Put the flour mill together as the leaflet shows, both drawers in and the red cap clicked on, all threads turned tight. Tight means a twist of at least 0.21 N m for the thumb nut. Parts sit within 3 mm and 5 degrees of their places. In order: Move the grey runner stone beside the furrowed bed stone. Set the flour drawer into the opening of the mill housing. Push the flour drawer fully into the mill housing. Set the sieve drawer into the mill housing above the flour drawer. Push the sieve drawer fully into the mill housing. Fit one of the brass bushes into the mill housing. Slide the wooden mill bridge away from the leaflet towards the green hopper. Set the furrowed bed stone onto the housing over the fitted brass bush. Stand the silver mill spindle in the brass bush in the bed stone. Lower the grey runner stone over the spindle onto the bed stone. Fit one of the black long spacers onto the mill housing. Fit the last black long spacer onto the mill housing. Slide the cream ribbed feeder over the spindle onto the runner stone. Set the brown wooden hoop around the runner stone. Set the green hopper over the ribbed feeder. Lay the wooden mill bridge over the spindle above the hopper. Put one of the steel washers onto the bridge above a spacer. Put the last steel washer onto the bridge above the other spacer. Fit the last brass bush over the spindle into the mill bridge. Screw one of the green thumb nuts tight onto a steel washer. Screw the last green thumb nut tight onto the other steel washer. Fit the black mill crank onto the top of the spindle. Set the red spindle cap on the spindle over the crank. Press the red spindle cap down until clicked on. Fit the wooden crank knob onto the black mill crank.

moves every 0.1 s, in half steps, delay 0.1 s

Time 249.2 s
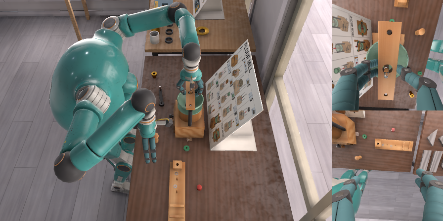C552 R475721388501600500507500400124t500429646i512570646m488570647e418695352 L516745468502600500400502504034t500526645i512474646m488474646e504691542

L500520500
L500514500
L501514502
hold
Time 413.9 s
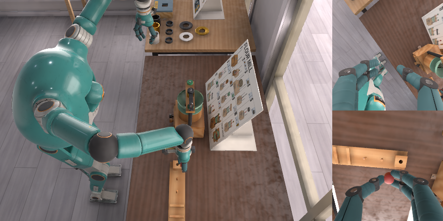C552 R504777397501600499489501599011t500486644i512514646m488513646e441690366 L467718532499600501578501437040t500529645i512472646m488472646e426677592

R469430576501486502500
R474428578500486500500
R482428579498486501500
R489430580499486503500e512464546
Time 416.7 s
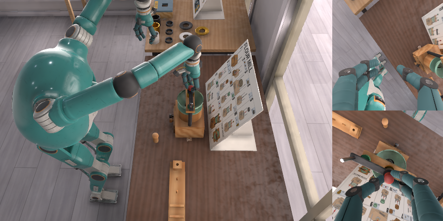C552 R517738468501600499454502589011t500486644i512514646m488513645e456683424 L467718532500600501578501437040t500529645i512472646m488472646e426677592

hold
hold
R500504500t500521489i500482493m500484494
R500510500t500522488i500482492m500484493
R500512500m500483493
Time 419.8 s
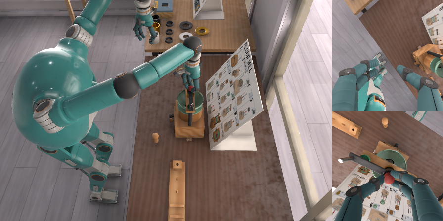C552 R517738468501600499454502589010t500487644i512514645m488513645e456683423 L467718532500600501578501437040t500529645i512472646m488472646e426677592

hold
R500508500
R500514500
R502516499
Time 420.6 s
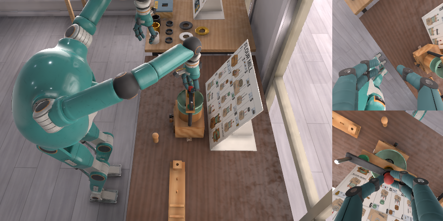C552 R517739468502600500454501589009t500486644i512513644m488512645e456684423 L466718532500600501578501437040t500529645i512472646m488472646e426677592

hold
R502512499
R502504499
R502498499
R499494498
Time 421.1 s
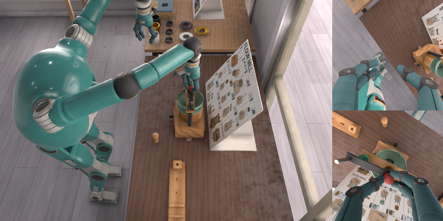C552 R517739468501600499454501589009t500486644i512513645m488512645e456684423 L466718532500600501578501437040t500529645i512472646m488472646e426678592

R499494498
R500496500
hold
hold
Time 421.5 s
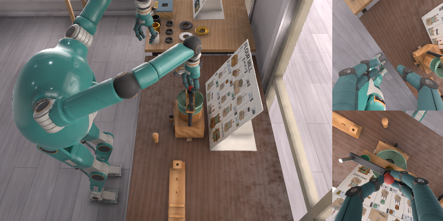C552 R517738468501600499454502589010t500487644i512514645m488513645e456683423 L467718532500600501578501437040t500529645i512472646m488472646e426677592

R500504500
R500506500t500518491i500486495m500488495
Rt500506498i500495499m500496499
Rt500499500i500501500m500501500
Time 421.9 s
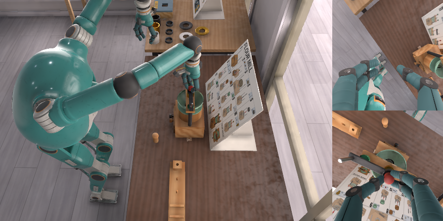C552 R517739468501600499453502588010t500487644i512514645m488513645e456683423 L467718532500600501578501437040t500529645i512472646m488472646e426677592

Rt500498500i500502500m500502500
Rt500497500i500503500m500503500
Rt500497500i500503500m500503500
Rm500503500
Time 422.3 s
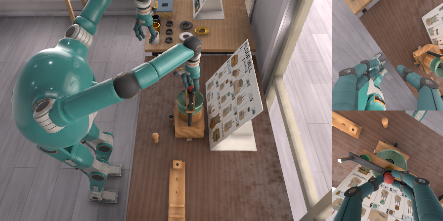C552 R517739468501600499454502589015t500483644i512517646m488515645e456683423 L467718532500600501578501437040t500529645i512472646m488472646e426677592

Ri500502499m500503500
Ri500502499
Ri500500499m500502500
Ri500499500
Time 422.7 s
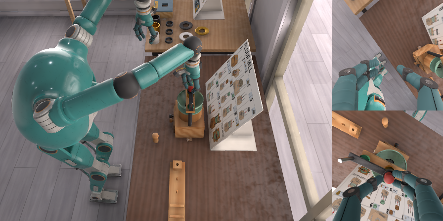C552 R517739468501600499454502589020t500481645i512519645m488518645e456683423 L467718532500600501578501437040t500529645i512472646m488472646e426677592

R500496500m500502501
R500492500t500498500i500501501m500502501
Rt500497501i500502502m500502501
hold
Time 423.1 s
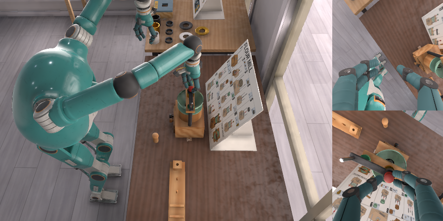C552 R517738468501600499454502589022t500480645i512519645m488520646e456683424 L467718532500600501578501437040t500529645i512472646m488472646e426677592

R500500500i500502501
Rt500499500m500501500
Rt500504500i500496500m500497500
Rt500505500i500495500m500496500
Ri500495500m500496500
Rt500505500i500495500m500496500
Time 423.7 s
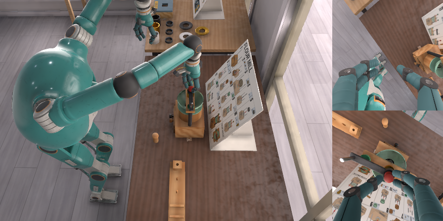C552 R517737468501600499454502589019t500482645i512517647m488518646e456683424 L467718532500600501578501437040t500529645i512472646m488472646e426677592

Rt500505500i500495500m500496500
Rt500500499i500499500m500496500
Rt500505498i500495498m500497499
Rt500514494i500488495m500490496
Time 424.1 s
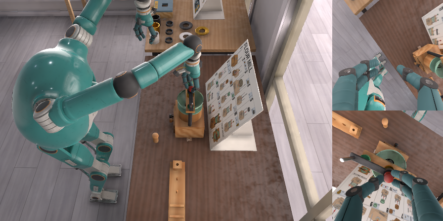C552 R517737468501600499453502589015t500483646i512516647m488516647e456683424 L467718532500600501578501437040t500529645i512472646m488472646e426677592

Rt500522489i500483492m500485493
Rt500522490i500483493
Rt500520490m500485493
R500504500
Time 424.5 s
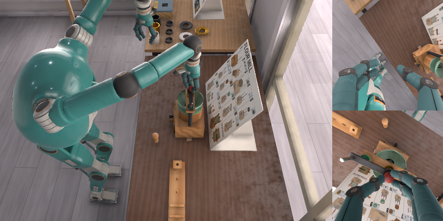C552 R517738468501600499453502589011t500486645i512514646m488515646e456683424 L467718532500600501578501437040t500529645i512472646m488472646e426677592

R500508500m500484494
R500510500i500483493
R500512500
hold
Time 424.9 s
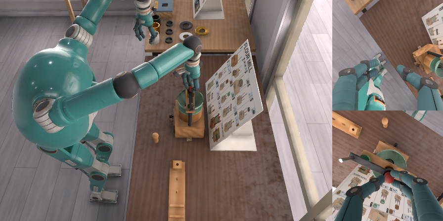C552 R517738468501600499454502589011t500486644i512514646m488515646e456683423 L466718532500600501578501437040t500529645i512472646m488472646e426677592

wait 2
R500506500
R500502500
R502498499
R501494502
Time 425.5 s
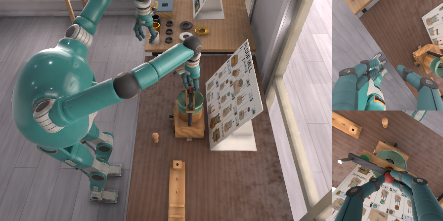C552 R517738468501600499454501589011t500486644i512514646m488515646e456683423 L467718532500600501578501437040t500529645i512472646m488472646e426677592

R500494500
hold
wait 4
R500492500
hold
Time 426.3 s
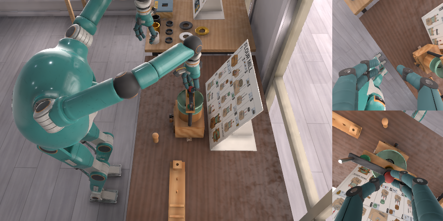C552 R517738468501600499453501588011t500486644i512514646m488515646e456683423 L467718532500600501578501437040t500529645i512472646m488472646e426677592

hold
Rt500519491m500484493
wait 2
R500498500
R500500500t500519491i500484493
R499500498
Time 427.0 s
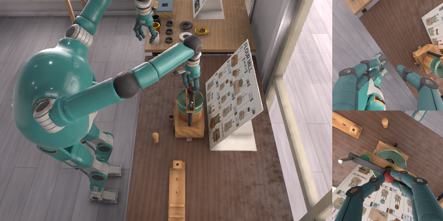C552 R517737468501600499453501589011t500486645i512514646m488515646e456683424 L467718532500600501578501437040t500529645i512472646m488472646e426677592

L500500500
R500498500
hold
Rt500515493i500487495m500488495
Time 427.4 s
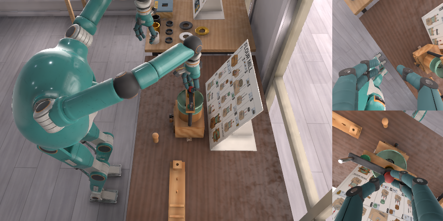C552 R517738468501600499454501589011t500486645i512514646m488515646e456683423 L467718532500600501578501437040t500529645i512472646m488472646e426677592

Rt500506498i500495499m500495499
Rt500499500i500501500m500501500
Rt500498500i500502500m500502500
Rt500497499i500503499m500503499
Rt500497500i500504500m500504500
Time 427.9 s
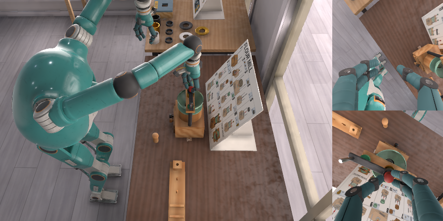C552 R517738468501600499454502589016t500484645i512516647m488516647e456683423 L467718532500600501578501437040t500529645i512472646m488472646e426677592

Rt500493500i500508500m500507500
hold
Rt500495500i500504500
hold
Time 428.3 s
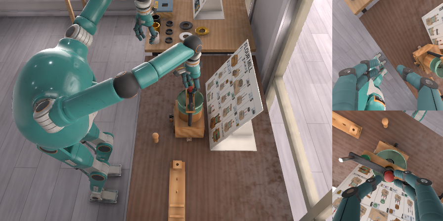C552 R517738468501600499454502589028t500478645i512523647m488522646e456683424 L467718532500600501578501437040t500529645i512472646m488472646e426677592

hold
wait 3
R500504500
hold
hold
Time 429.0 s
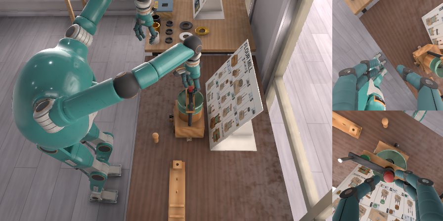C552 R517738468501600499453502588031t500475645i512524647m488524646e456683424 L467718532500600501578501437040t500529645i512472646m488472646e426677592

hold
R497478499
R492458497500498500500t500496500i500504500m500504500
R469460482500494500500e485458465
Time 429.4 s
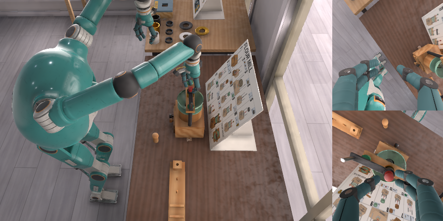C552 R517735468501600499453502588032t500475645i512524647m488524646e456683424 L467718532500600501578501437040t500529645i512472646m488472646e426677592

R442478465500492500500
R424504451500486500500
R417534450501480502500
R417554452499476503500
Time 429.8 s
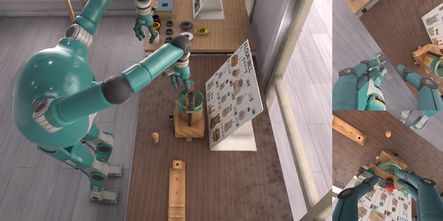C552 R504733460502600499446502584039t500472645i512528647m488528646e451673409 L467718532500600501578501437040t500529645i512472646m488472646e426677592

R421562455499474503500
R426572455501474502500
R432578458502474504500
R439586464500474504500
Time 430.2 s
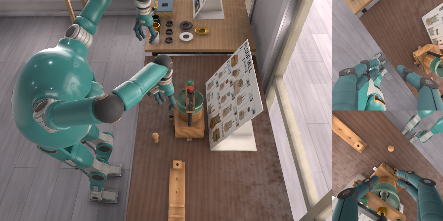C552 R487747450502600500431501572039t500472645i512528647m488528646e446673390 L467718532500600501578501437040t500529645i512472646m488472646e426677592

R450592472499474503500e497524463
R461598477500474500500e505528479
R470604481500476500500
R482598487501482502500
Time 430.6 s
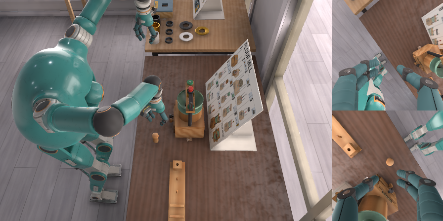C552 R477767444501600500418501557039t500472645i512528647m488528646e446679381 L467718532500600501578501437040t500529645i512472646m488472646e426677592

R492586493501486502500
R496564497500492500500
R497544499500496500500
R500522500
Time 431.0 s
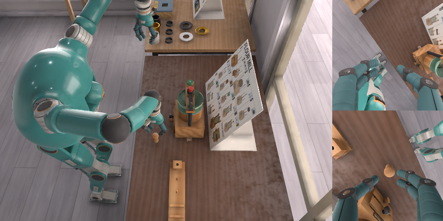C552 R475784443500600500413500550039t500472645i512528647m488528646e450688381 L467718532500600501578501437040t500529645i512472646m488472646e426677592

hold
R500500500
hold
R500502500
R499516503
R497534504
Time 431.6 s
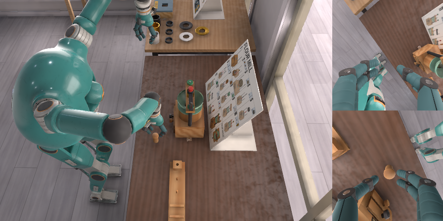C552 R475786443500600500413500549039t500472645i512528647m488528646e451690382 L467718532500600501578501437040t500529645i512472646m488472646e426677592

R497546504
R499546503
R500538500e510516511
R500528500
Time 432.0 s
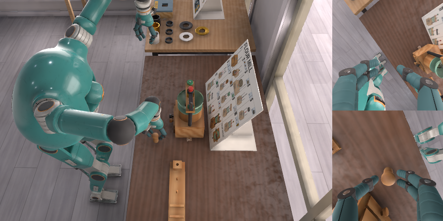C552 R474795443500600500413500549039t500472645i512528647m488528646e454695384 L467718532500600501578501437040t500529645i512472646m488472646e426677592

R500516500
hold
R500500500
Rt500502500i500497500m500498500
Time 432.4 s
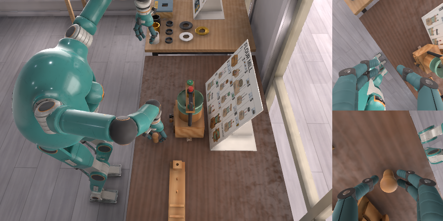C552 R474799443500600500413500549039t500472645i512528647m488528646e455696385 L467718532500600501578501437040t500529645i512472646m488472646e426677592

Rt500510500i500489500m500490500
Rt500511500i500488500m500488500
Rt500511500i500487499m500488500
Rt500502500i500497499m500498500
Rt500509496i500492497m500493497
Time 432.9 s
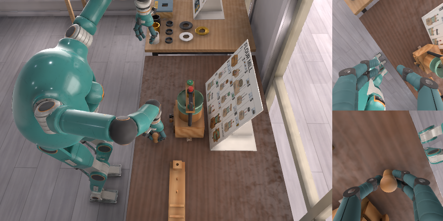C552 R474799443500600500413500549019t500482645i512517647m488518647e455696385 L467718532500600501578501437040t500529645i512472646m488472646e426677592

Rt500519491i500486494m500486494
Rt500525487i500481492m500481492
Rm500481492
Ri500481492m500480492
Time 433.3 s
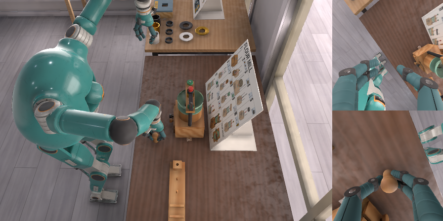C552 R474799443500600500413500549014t500485644i512515646m488516646e455696385 L467718532500600501578501437040t500529645i512472646m488472646e426677592

hold
hold
R500482500
R502458499
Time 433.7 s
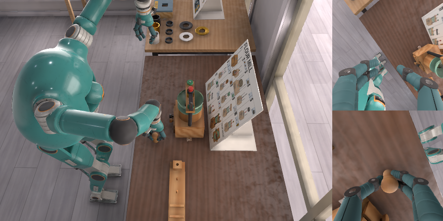C552 R474798443500600500413500549013t500485644i512515646m488516646e455696385 L467718532500600501578501437040t500529645i512472646m488472646e426677592

R507430501500506500500
R514410502500512500500
R527400500500516500500
R536398500500520500500e480456497
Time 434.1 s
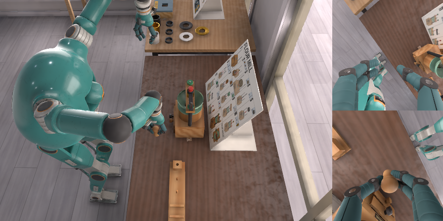C552 R476782443500600500416500554013t500485644i512515646m488516646e451689382 L467718532500600501578501437040t500529645i512472646m488472646e426677592

R544400502501522502500e483458506
R548404502501524502500e487460513
R552406501500524500500e492470515
R557400502499524498500
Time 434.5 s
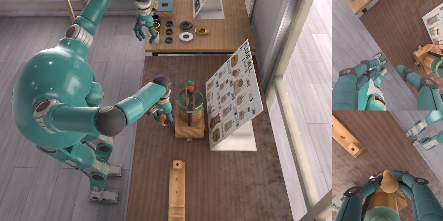C552 R487760443500600501427499568013t500485644i512515646m488516646e447680383 L467718532499600501578501437040t500529645i512472646m488472646e426678592

R557408502500524500500
R560410503500522500500
R564410501500522500500
R564414501500522500500
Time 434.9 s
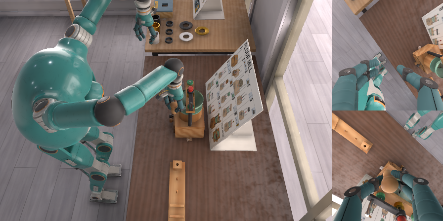C552 R500740444500600501440499580013t500485644i512515646m488516646e447675388 L467718532499600501578501437040t500529645i512472646m488472646e426677592

R562426502500518500500
R560444503500512500500
R550470502499508498500
R536490500
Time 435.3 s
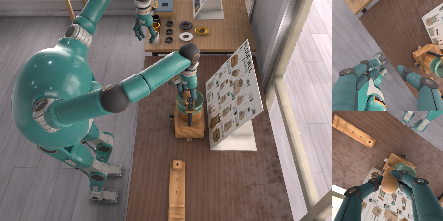C552 R513726444499600501450498586013t500485644i512515646m488516646e450674400 L467718532500600501578501437040t500529645i512472646m488472646e426677592

R518500500
hold
R502500499
hold
hold
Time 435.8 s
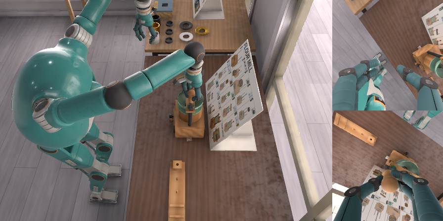C552 R516725444500600501451499587013t500485644i512515646m488516646e452676405 L467718532500600501578501437040t500529645i512472646m488472646e426677592

R501506497504502503500
R503512496507502505500
R503516496506502504500
R501516497504500503500
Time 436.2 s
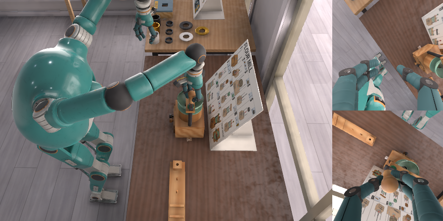C552 R516727444498600503452496587013t500485644i512515646m488516646e453677405 L467718532500600501578501437040t500529645i512472646m488472646e426677592

R501514497
R500512500t500522490m500480491
R500510500
R500510500
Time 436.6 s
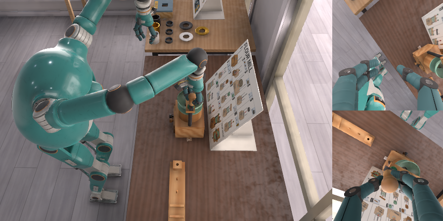C552 R517730444497600505452494587013t500485644i512515646m488516646e453678403 L467718532500600501578501437040t500529645i512472646m488472646e426677592

hold
R500502500
hold
hold
R500512500
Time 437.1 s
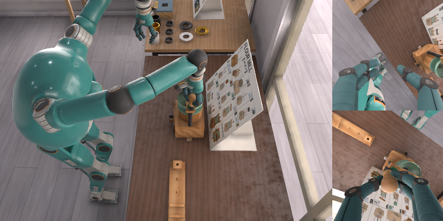C552 R517731444497600505452494587013t500485644i512515646m488516646e453679403 L467718532500600501578501437040t500529645i512472646m488472646e426677592

R500522500
R500524500
R500518500
R500512500
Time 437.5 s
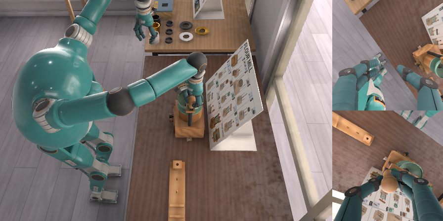C552 R517735444497600505452494587013t500485644i512515646m488516646e454680402 L467718532500600501578501437040t500529645i512472646m488472646e426677592

R500508500
R500506500
hold
hold
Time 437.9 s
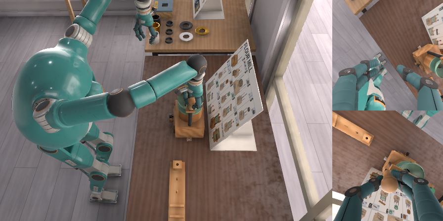C552 R517737444497600505452494587013t500485644i512515646m488516646e454681401 L467718532500600501578501437040t500529645i512472646m488472646e426677592

R497500499
R496500500
hold
hold
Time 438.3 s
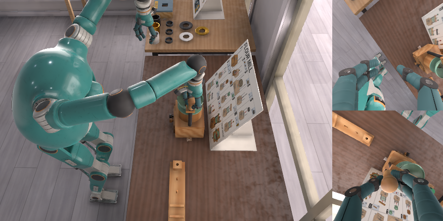C552 R516737444497600505452494587013t500485644i512515646m488516646e454681401 L467718532500600501578501437040t500529645i512472646m488472646e426677592

hold
Rt500512495i500490496m500489496
Rt500501500i500499500m500499500
Rt500499500i500501500m500501500
Rt500498500i500503500m500503500
Rt500497500i500504500m500504500
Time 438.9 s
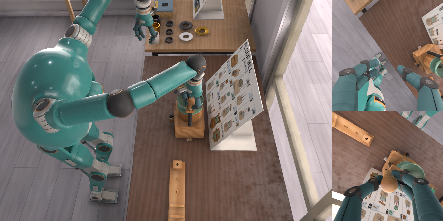C552 R516737444497600505452494587017t500483645i512516646m488517646e454681401 L467718532500600501578501437040t500529645i512472646m488472646e426677592

Rt500492500i500509500m500508500
Rt500490500i500510500m500509500
hold
Rm500503500
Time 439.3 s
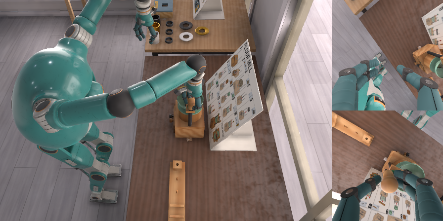C552 R516737444497600505452494587031t500476645i512524646m488524646e454681401 L467718532500600501578501437040t500529645i512472646m488472646e426677592

hold
hold
hold
R499478498
R498452496
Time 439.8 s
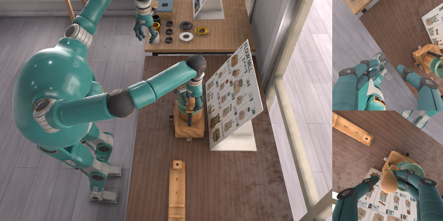C552 R516737444497600505452494587039t500471645i512528646m488527646e454681401 L467718532500600501578501437040t500529645i512472646m488472646e426677592

R492432488t500500501
R480424474
R461424455
R445434440e453454439
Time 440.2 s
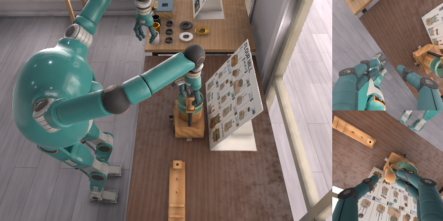C552 R513721440497600505452495587039t500471646i512528646m488527646e451675400 L467718532500600501578501437040t500529645i512472646m488472646e426677592

R444442439
R450450445
R461460459
R472474472
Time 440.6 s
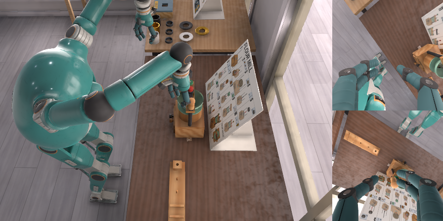C552 R502709427498600505452495587039t500471646i512528646m488527646e441667387 L467718532500600501578501437040t500529645i512472646m488472646e426678592

R487486487
R496496496
hold
hold
